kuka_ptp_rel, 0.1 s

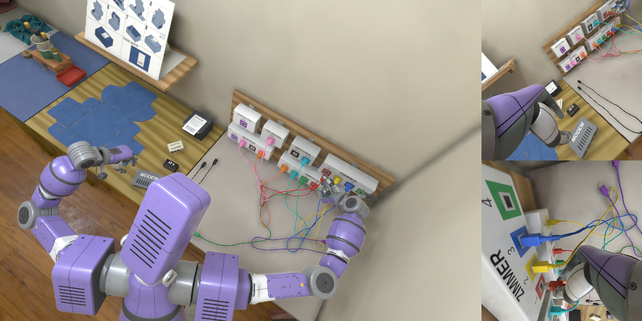R joints 74 82 -33 64 116 -69 135, 552 -567 227, 91 38 -14, -17 5 -98, 3, tips 16 33 125, 17 56 126, 7 45 62, -10 44 56. L joints 84 59 -22 122 82 -94 15, 459 220 264, 0 -1 -100, -82 57 0, 15, tips 15 -25 124, 15 -68 125, 6 -43 75, -10 -40 67. Torso joints 387. Base. Camera -22 -173 1251, 51 -3 -86, 11 -99 10

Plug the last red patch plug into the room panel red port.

R: PTP_REL {A1 0.70, A2 -0.67, A3 0.07, A4 -0.78, A5 -0.76, A6 -0.56, A7 -0.11}
R: GRIP(0.0)
L: PTP_REL {A1 0.03, A2 -0.05, A3 -0.05, A4 -0.04, A5 -0.04, A6 -0.02, A7 -0.01}
L: GRIP(15.7)
